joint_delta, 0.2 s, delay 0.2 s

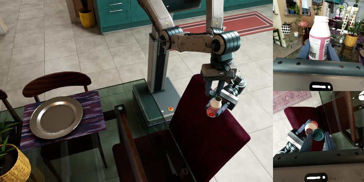R joints 69 -5 53 -2 -114 -162, 809 -187 484, 13 1 -99, -25 -97 -4, 32. L joints 49 -18 37 81 -50 87, 823 -162 375, 44 -90 0, -90 -44 0, 41. Torso joints 913. Camera 1211 -625 1058, -64 20 -74, 30 95 -1

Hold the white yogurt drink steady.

R272542841512627624468 L500500501500500500496
